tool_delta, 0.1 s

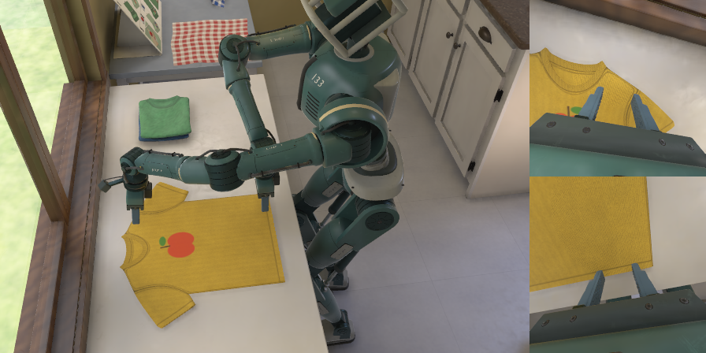R -4 1241 1092, 0 100 1, -14 -1 99, 49. L -375 1236 1041, -15 99 -2, -14 0 99, 50. Base. Camera 2053, 0 72 69, 100 0 0

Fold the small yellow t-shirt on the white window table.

R498500509 L499500509 B500500500
